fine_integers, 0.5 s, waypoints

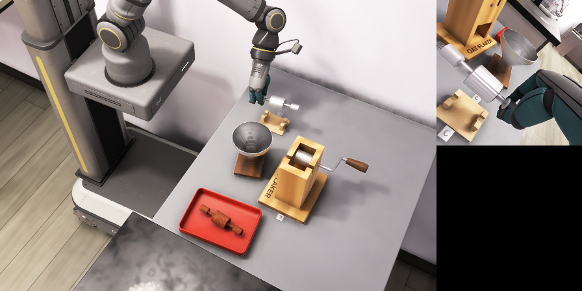R 463 26 859, 14 -1 -99, -5 -100 0, 0, tips 13 33 103, 15 41 104, 6 38 59. Camera 756 -797 1852, -27 52 -81, 90 44 -1
46289,2595,85926,31309,-796,2213,0,1272,3291,10349,1461,4108,10400,572,3797,5893

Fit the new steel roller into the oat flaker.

50627,-3956,96501,31303,-808,2222,0,1682,6140,8799,1960,1649,8952,540,3868,6466
